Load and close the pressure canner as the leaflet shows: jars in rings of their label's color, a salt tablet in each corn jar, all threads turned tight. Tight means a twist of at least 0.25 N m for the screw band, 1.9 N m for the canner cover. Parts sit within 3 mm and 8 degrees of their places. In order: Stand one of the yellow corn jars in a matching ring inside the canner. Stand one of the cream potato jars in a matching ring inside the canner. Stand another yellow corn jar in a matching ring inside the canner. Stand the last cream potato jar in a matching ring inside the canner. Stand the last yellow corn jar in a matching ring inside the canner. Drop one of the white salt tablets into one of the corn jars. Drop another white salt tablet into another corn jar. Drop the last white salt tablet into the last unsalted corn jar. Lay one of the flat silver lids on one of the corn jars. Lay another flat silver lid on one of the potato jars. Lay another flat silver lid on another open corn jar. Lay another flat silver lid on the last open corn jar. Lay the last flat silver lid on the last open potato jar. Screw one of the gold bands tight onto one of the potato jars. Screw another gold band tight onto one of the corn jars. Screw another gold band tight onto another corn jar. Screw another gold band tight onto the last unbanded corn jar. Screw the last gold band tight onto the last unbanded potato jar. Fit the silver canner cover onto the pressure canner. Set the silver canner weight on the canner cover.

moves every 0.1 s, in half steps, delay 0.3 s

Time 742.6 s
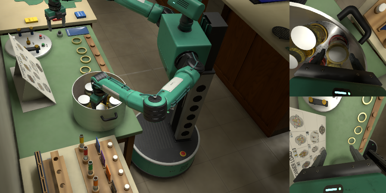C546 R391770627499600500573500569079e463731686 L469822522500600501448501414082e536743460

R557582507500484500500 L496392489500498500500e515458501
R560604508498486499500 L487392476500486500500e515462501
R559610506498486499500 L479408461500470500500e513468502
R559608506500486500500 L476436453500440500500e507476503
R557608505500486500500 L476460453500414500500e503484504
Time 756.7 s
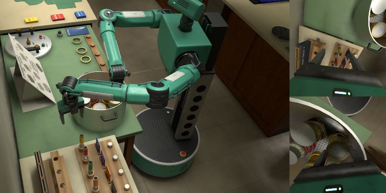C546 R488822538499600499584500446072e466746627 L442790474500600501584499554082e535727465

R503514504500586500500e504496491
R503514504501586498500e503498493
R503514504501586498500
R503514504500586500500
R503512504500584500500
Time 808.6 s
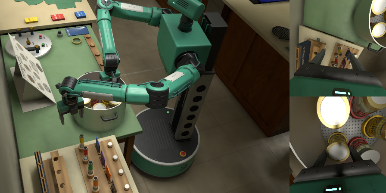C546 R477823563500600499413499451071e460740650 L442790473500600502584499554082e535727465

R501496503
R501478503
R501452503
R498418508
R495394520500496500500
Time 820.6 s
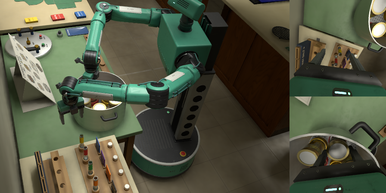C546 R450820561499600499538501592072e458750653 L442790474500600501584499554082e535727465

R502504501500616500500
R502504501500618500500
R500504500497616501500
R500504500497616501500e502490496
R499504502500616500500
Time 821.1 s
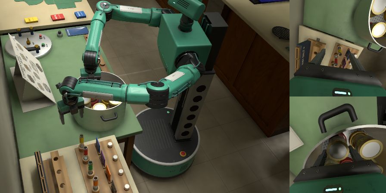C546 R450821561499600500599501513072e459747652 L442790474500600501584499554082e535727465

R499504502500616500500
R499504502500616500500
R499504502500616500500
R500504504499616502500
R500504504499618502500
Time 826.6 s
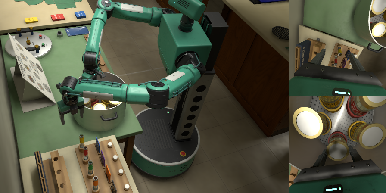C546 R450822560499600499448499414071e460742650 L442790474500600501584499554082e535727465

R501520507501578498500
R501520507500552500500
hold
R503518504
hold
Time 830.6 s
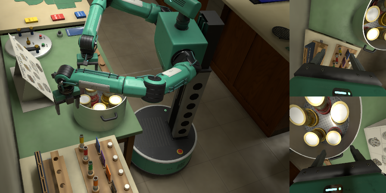C546 R444798566499600500403499478081e458726656 L435779479499600501584500554082e530723471

B538449501
B540446501
B541445501
B540444500
B539446500
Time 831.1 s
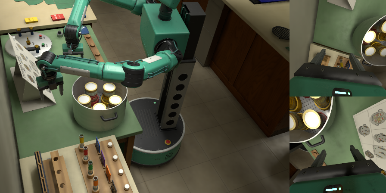C546 R420798585499600500403499477081e435726675 L412779499499600500584500555082e507723490

B538449501
B535454501
B531458500
B526464500
B521470500
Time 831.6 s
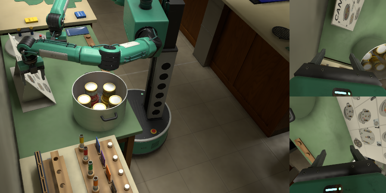C546 R392798608500600499403499477081e407726697 L384779522500600500584500555082e480723512

B516478500
B510487500
B504495500
L504498497502500501500
hold
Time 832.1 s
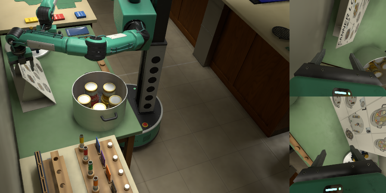C546 R377798621500600499403499477081e390726711 L369779535500600500584500555082e463723526

hold
hold
hold
hold
hold
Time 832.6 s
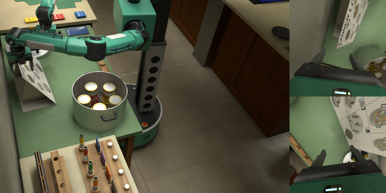C546 R377798621499600500403499477081e389726712 L368779534499600501584500555082e462724527

R494484513500482500500 L500482513500512500500
R483474527500462500474 L494468532500526500474
R459482558500452500500 L483468569500534500500
R440502585500448500500 L474480603500538500500e459488536
R432522598498450499500 L471496619498536499500e451490543
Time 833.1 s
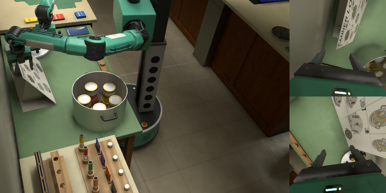C546 R375797622500600500405499468081e388726713 L368777536499600501587500550082e462723528

R430532597500454500500 L469504622499534502500e447496546
R431536594500454500500 L470512621500534500500e446502550
R432534592500450500500 L473514618500536500500e441504554
R433536595500450500500 L472512620502536501500e441506559
R431536596501450503500 L470512621502536501500e442510563
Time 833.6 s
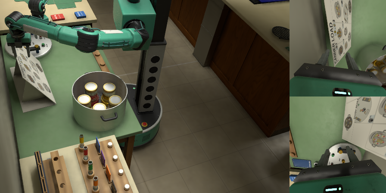C546 R358801645500600499429499430055e386731731 L360775564499600501598500518056e452720537

R431534596501450503500 L470514621500534500500e441512569
R431534594500448500500 L471516619499532502500e441514574
R431536594500448500500 L473518618499532502500e443518579
R430534593500450500500 L472522615500536500500e446524583
R431534591499454502500 L473530613502542501500e446528585
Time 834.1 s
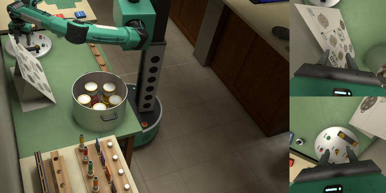C546 R339810670499600500468499405055e386740748 L352779595500600501599500486056e437721552

R433536590499456502500 L474538612502544501500e450536587
R434542588502456501500 L475544610500542500500e455544591
R439544582502454501500 L474550607500538500500e456550599
R457542557499456502500 L476556603501536503500e461552597
R476534533499460502500 L477564595501538503500e467558597
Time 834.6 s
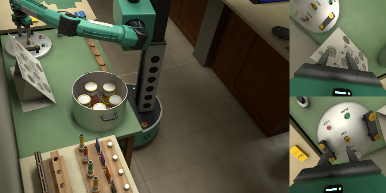C546 R320821695500600499511499401055e387749758 L344787626500600501587500451056e424726573

R492518512501474503500 L484580581500542500500e478566589
R500504500 L487596560500542500500e481576577
R504498497 L493610539501540503500e487578551
L497610521501534503500e491574538
L501590507499526502500
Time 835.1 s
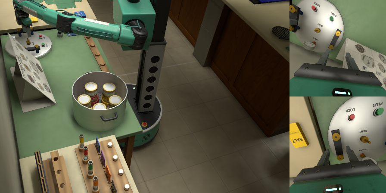C546 R311830706499600499542500409055e387755759 L337806652501600500563500423056e415740598

L502558501500518500500
L504528497
hold
hold
L503496499
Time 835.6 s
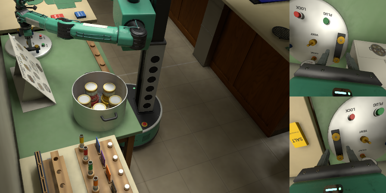C546 R311830706499600500542500409055e387756759 L335829656501600500542500409056e413756606

hold
hold
R504496497 L504498495
R504496495
hold
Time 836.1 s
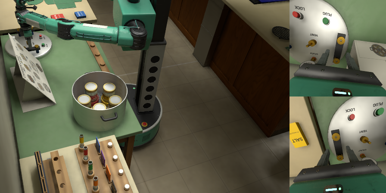C546 R311830706499600500542500409055e387756759 L335830656500600500542500409056e413757606

hold
hold
R503510499 L505510498500502500500
R503526499500502500500 L505526498
R503542499 L504542497
R503546499 L503548499
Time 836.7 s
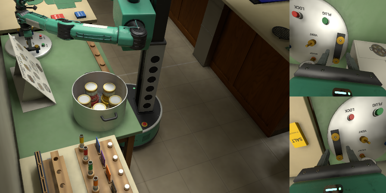C546 R311830706499600500542500409055e387755759 L335830656500600501542500409056e413757606

R504542497 L504544500
R504532497 L505532498
R503518499 L504518497
R503506499 L504508497
R503500499
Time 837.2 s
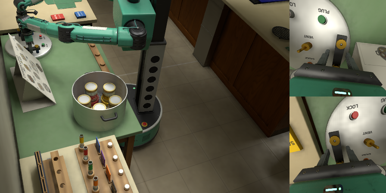C546 R311841706499600500541500409055e386761757 L335840656501600501541500409056e413764607

hold
R503496499500500500460 L503496499501500503460
R503496499500500500460 L503496499501500503460
R503496499500500500460 L505498498500500500460
R503498499500500500465 L505498498500500500470
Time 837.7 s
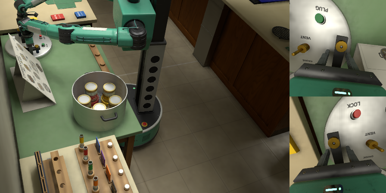C546 R311843706499600500541500409055e386762756 L335843656500600501541500409056e413766608

hold
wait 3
R503482499 L504482500e498492510
R503464499 L504464500e497480505
R504428497 L503428499e499464497
R506400496 L505402498
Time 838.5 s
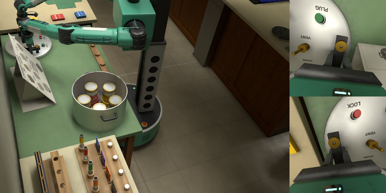C546 R311843706499600500541500409028e386762756 L335843656499600501542501409028e413765607

R506382496 L506384496
R506384496 L508386497500500500500e502444501
R504388495500498500500 L508388497500498500500e503444504
R503392493500494500500 L515392496500494500500e504446497
R503392484499484502500 L528392498500486500500e509444485
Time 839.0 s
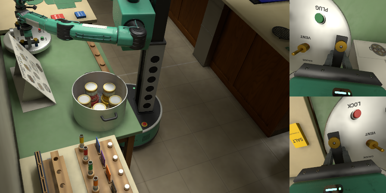C546 R311826706499600500541500409028e387754759 L336826656500600501542501409028e413754603

R500392476499476502500 L541392497500476500500e513438477
R501392470499472502500 L547394498500472500500e519436474
R502394468499472502500 L547396498502472501500e517440477
R503392466499470502500 L548394501500472500500e521440483
R508396464499470502500 L551396500500470500500e522440486
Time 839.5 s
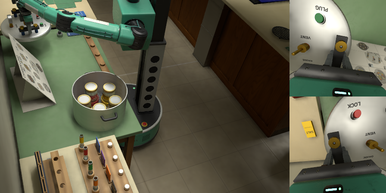C546 R311799703500600500551500414028e388742758 L341799656500600500551500414028e415737598

R520408454500470500500 L562406494500470500500e526444473
R536424442500468500500 L578424486500468500500e529448456
R553454430500468500500 L591454476500468500500e534454441
R567478423500470500500 L601478468500470500500e537462431
R573492420500470500500 L604490467500472500500e540470430
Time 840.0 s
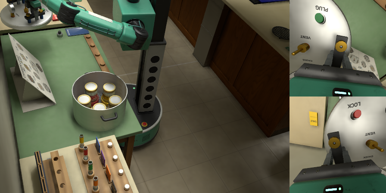C546 R312774694500600499573500431028e388731748 L354774656500600500573500431028e422719590

R576492419500470500500 L601492468500472500500e541472437
R576494419500470500500 L601492468500472500500e543472443
R578494419500470500500 L599492469500472500500e543474447
R579496418500470500500 L598496471500472500500e543476452
R580502419500470500500 L595502472500472500500e543478456
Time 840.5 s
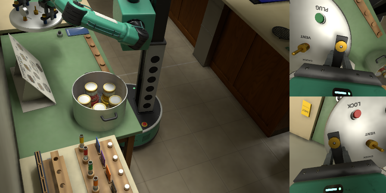C546 R328769674500600500589500455028e388727745 L380769649500600500589500455028e433708572

R580512419500470500500 L592512475500472500500e541484460
R578522419500470500500e494504451 L586522477500472500500e536488466
R577530421500470500500e494508446 L584530478500472500500e532490469
R579532422500470500500e495512445 L581532478500472500500e528492473
R581534423500470500500e495514440 L580534480500472500500e526494477
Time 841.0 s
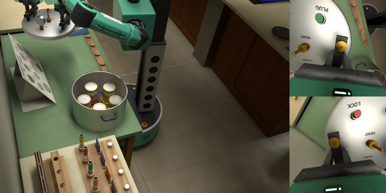C546 R349771652500600499598500480028e388726736 L405771641500600500598500481028e446701559

R582534424500470500500e497514437 L578534479500472500500e525494481
R581532426502472501500 L576534480500474500500e524494482
R576528432500474500500 L568530481500476500500e521496488
R561522447500480500500 L552522487498482499500e512496493
R540512468500486500500 L534512494498488499500e506498496
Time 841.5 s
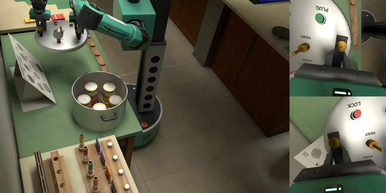C546 R369781630500600499600500508028e386729722 L427782635500600500600500509028e454698551

R519500487 L516504499e503500499
Le500502500
hold
R503492504
hold
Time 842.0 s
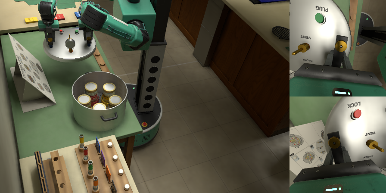C546 R382788617500600499597500524028e387731711 L439789631500600500597500525028e459696549

B497505502
B493515505
B487525508
R510490494 B482535511
B477543514
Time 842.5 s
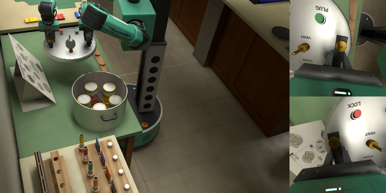C546 R383788617500600499597500524028e388731710 L439789631501600500597499525028e459696549

B474550516
B471554518
B470557519
B469558519
B469559519
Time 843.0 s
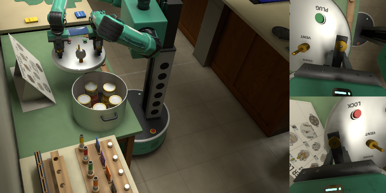C546 R403788592500600499596500529028e401731688 L458789608500600500596500530028e480696530

B470556518
B473552517
B477545515
B481537513
B485528509
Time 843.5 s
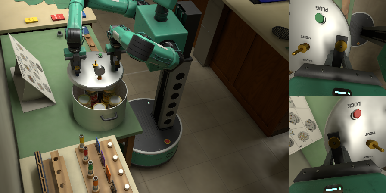C546 R433788558500600499593500536028e424731655 L487789579500600500593500536028e514696502

B490518506
B496508503
hold
hold
hold
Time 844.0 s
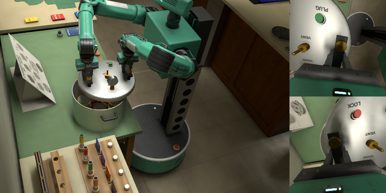C546 R449788542500600499592500539028e438731636 L502789565500600500592500540028e534696488

hold
hold
hold
hold
hold
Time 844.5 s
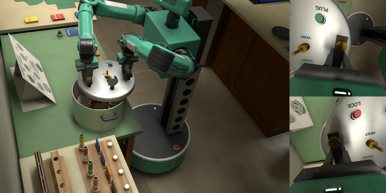C546 R449788542500600499592500539028e438731635 L502789565500600500592500540028e535696487

hold
R494494493 L494496493
R484498482 L484500482
R473504468 L473504468500500500500
R467508458500498500500 L466510460
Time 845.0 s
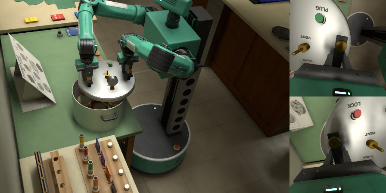C546 R449788542500600499592500539028e439731635 L502789565500600500592500540028e535696487

R472516465 L472518465e499524484
R482522476 L482524478498500499500e491518491
R493522492 L492524494e486516498
R499520502 L499524502e482514500
R503518504 L503520504e484512501
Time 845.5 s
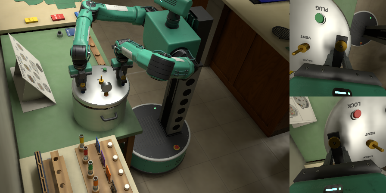C546 R441793533500600500592500539028e441735627 L494793556500600501592500540028e536701482

R503512504 L503514504e486510502
R503504504 L503506504e491508500
Le496504500
hold
hold
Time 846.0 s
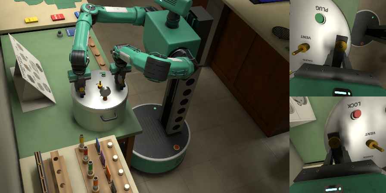C546 R440799532500600499592500540028e441739626 L493800555500600500592500540028e533704481

R497496521500518500500 L509498486500518500500
R492496536500536500500 L514498471500536500500
R492496545500542500500 L513498462500544500500
R497496545500542500500 L509498462500542500500e534524465
R498496546500542500500 L507498461500542500500e535524468
R503496546500542500500 L503500461500542500500e533526472
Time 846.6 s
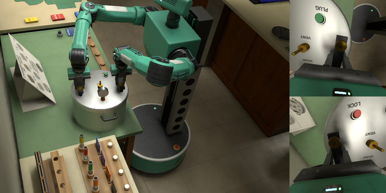C546 R439799536500600499597501524028e439738629 L495800551501600500597499524028e536707478

R507496545500542500500 L500500462500542500500e531528472
R510498545501542498500 L498500462500542500500e527526475
R513498544501542498500 L494500462500542500500e524526478
R517498543500542500500 L491500463500542500500e520524481
R520498542500542500500 L488500464500542500500e517524484
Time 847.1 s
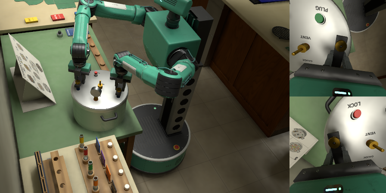C546 R438799548499600499599501483028e436736640 L495800540501600501599499484028e545713469

R522498542500542500500 L485500466499542502500e513522486
R526498539500542500500 L482500467499542502500e510520489
R529498538500542500500 L480500468500542500500e504518491
R530498534500542500500 L478500472500542500500e499520493
R533500533501540498500 L475500473500542500500e495516496
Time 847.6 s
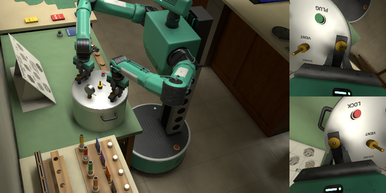C546 R442800558499600499584500446028e434733650 L491800529501600501584500446028e552719464

R535500530501542498500 L474500476499542502500e492512498
R537500529500542500500 L471500477499544502500e487512500
R541500526500542500500 L467502480499544502500e482512500
R540500523501542498500 L468502483500542500500e479510503
R528500515501526498500 L480502491500526500500
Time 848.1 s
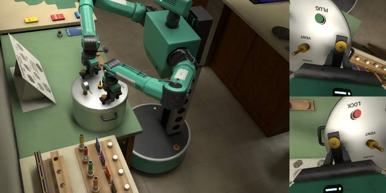C546 R450800566499600499557500418028e434729656 L483800522500600501557501418028e552723462

hold
R512500508501504498500 L496500498499506502500
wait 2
R507496503501502498500 L501496498499502502500
R504498500501500498528 L504498497498500504528
hold
R502498501
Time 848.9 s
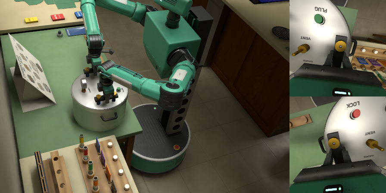C546 R455800569499600499538499407028e435726658 L478800519501600501538501407028e550724463

hold
R497496501 L501496503500498500500
R499476502 L501480503500488500500
R500450504 L500458500500474500500
R496418518 L496430494500448500500e507466512
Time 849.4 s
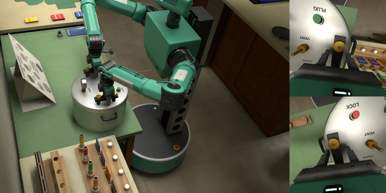C546 R455800568500600499538499407056e435727658 L479800518499600501538501407056e551725462

R484400539500496500484 L489416486500424500500e510456516
R465424570500474500500 L479432475500412500500e505466513
R448466597500450500500 L469462463501410498500e498480510
R440506609500442500500 L458490449501410498500e489490508
R441530611500446500500 L449502439500412500500e482494509
